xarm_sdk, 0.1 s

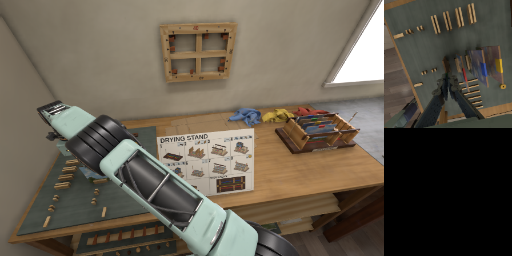R 493 496 146, 0 0 -100, 100 2 0, 3. Base. Camera 3 123 746, 74 -11 -67, -15 -99 0
arm.set_servo_cartesian([492.6, 496.4, 146.3, -179.9, 0.0, 91.3])
arm.set_gripper_position(17)
base.move(0.0, 0.0, 0.0)

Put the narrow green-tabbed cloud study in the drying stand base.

arm.set_servo_cartesian([493.4, 495.3, 181.3, -180.0, -0.1, 91.3])
arm.set_gripper_position(0)
